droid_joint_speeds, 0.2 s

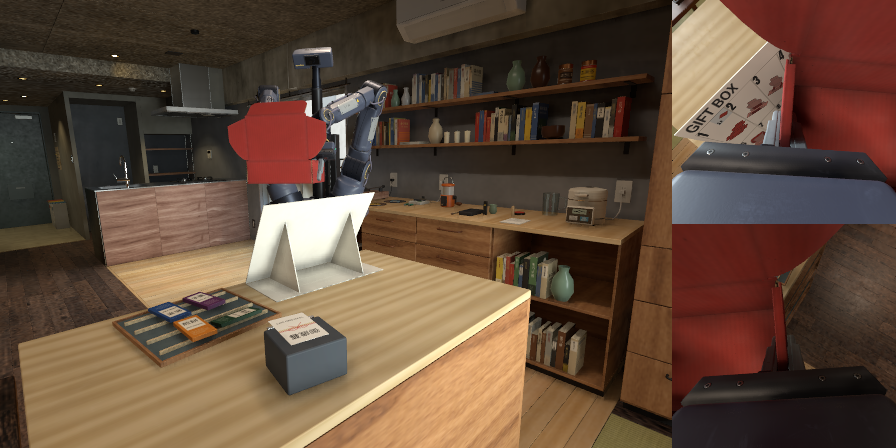R joints -53 33 -37 94 -15 37 29, 553 -64 1122, 51 0 -86, 1 -100 0, 9. L joints -5 22 14 98 -47 45 42, 551 156 1122, 49 1 -87, 1 -100 0, 9. Torso joints 579. Base. Camera 1773 519 1206, -95 -23 -19, -23 97 -2

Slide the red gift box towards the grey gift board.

[-0.02, 0.00, -0.01, 0.00, -0.01, 0.00, 0.01, 0.99, 0.01, -0.01, 0.00, 0.01, 0.01, -0.01, -0.01, 0.99, 0.000, 0.216, -0.214, 0.28]
